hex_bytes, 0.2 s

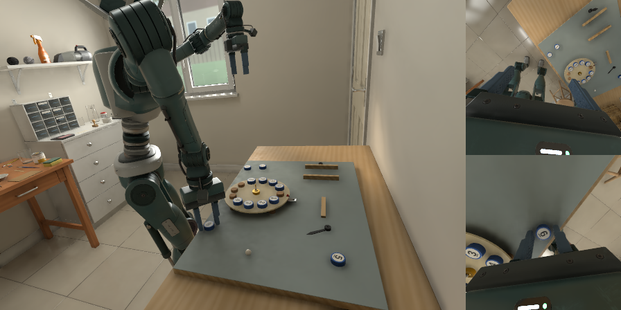R -124 418 584, 0 100 -1, -91 0 -41, 39. L 21 41 1013, 0 100 0, 36 0 -93, 110. Base. Camera 453, -5 36 93, 99 13 0

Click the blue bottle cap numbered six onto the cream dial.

7FB80080B800800800A61800800800800800800000800800800
